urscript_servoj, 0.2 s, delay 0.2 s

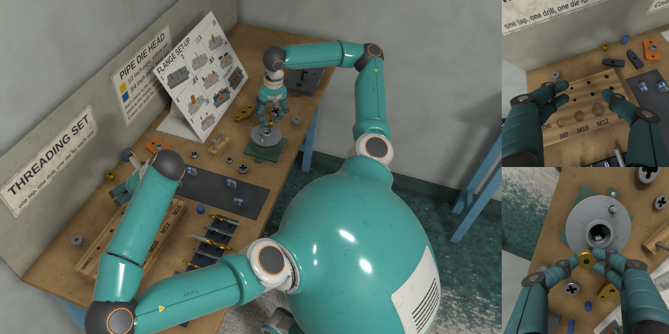R joints 139 86 -86 114 114 -94 6, 457 -240 93, 0 0 -100, 62 78 1, 18, tips 0 -18 145, 12 17 146, -12 17 146. L joints 146 104 -75 134 89 -92 148, 471 299 202, 65 11 -75, 1 -99 -14, 48, tips 0 33 145, 12 -32 146, -12 -32 147. Torso joints 331. Base. Camera -174 567 980, 45 -50 -74, -74 -67 0
servoj([2.4269, 1.4997, -1.5076, 1.9873, 1.9852, -1.6378, 0.1107]) # right
rq_move(218) # right
set_thumb([0.000, -0.018, 0.145]) # right
set_index([0.012, 0.017, 0.146]) # right
set_middle([-0.012, 0.017, 0.146]) # right
servoj([2.5538, 1.8108, -1.3068, 2.3308, 1.5599, -1.6000, 2.5879]) # left
rq_move(158) # left
set_thumb([0.000, 0.033, 0.145]) # left
set_index([0.012, -0.032, 0.146]) # left
set_middle([-0.012, -0.032, 0.147]) # left
set_torso([0.331])
set_base([0.000, 0.000, 0.0000])

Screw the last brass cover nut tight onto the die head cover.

servoj([2.4773, 1.4957, -1.5700, 1.9913, 1.9959, -1.6142, 1.0287]) # right
rq_move(249) # right
set_thumb([0.000, -0.003, 0.139]) # right
set_index([0.012, 0.005, 0.142]) # right
set_middle([-0.012, 0.004, 0.142]) # right
servoj([2.5517, 1.8131, -1.3082, 2.3331, 1.5584, -1.5975, 2.5881]) # left
